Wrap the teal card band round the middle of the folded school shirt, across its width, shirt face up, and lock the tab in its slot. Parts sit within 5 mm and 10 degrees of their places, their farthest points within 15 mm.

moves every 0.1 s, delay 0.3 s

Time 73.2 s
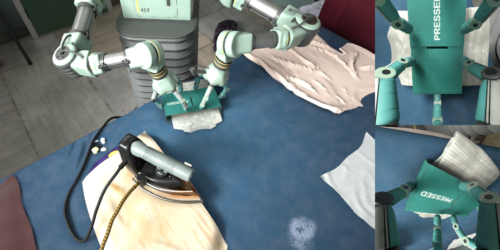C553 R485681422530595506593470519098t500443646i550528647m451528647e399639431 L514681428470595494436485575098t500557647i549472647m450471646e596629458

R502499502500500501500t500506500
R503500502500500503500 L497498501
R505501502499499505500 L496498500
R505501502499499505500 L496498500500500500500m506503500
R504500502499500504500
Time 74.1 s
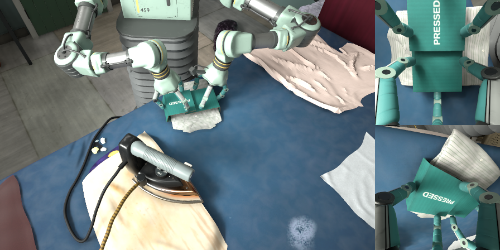C553 R486681422528596506594472520097t500444647i549528647m451528647e402638430 L513681428470595494436484575096t500557647i549472647m452472647e595629457

hold
Rt500502500
Lm503502500
hold
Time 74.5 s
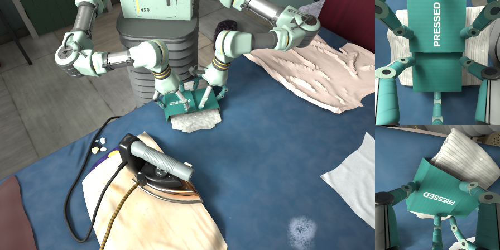C553 R486681422527596505594473519097t500445646i549529647m450528646e402638430 L513681427470595495436484575096t500557647i549472647m452472647e595629457

R497496501501500494500
R494493500502500486500t500501500i500499499 Lm502502500
R491491499504500480500t500501501
R488491498504500479500 L500499501
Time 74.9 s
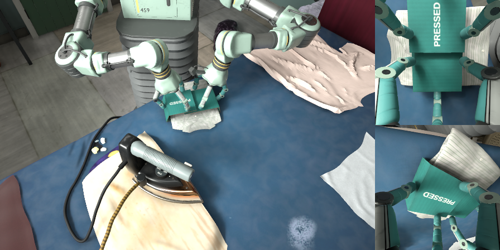C553 R486681422527596505594473519097t500445646i549529647m450528647e403637430 L513681427470595495436484575096t500557647i549472647m452472647e595629457

R489493499503500483500i500501500 L500499501500500498500m502501500
L501500501500500496500
R497499501500500499500t500501500 L501501501
R501502501498500507500 L500501502501500496500m501500500
